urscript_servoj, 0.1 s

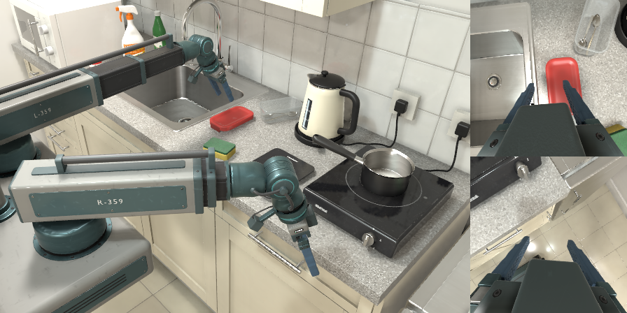R joints 38 4 5 0 -70 0, 436 -474 89, 27 -21 -94, -62 -79 0, 80. L joints 5 134 137 3 -65 -6, 822 223 97, 43 -2 -90, -1 -100 1, 60. Torso joints 734. Camera -142 -827 813, 57 59 -57, 72 -69 1
servoj([0.6691, 0.004, 0.005, -0.0001, -1.2188, -0.0054]) # right
rq_move(0) # right
servoj([0.0848, 0.134, 0.137, 0.0594, -1.1304, -0.1069]) # left
rq_move(65) # left
set_torso([0.734])

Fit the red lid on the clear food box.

servoj([0.0874, 0.133, 0.137, 0.0540, -1.1302, -0.0956]) # left
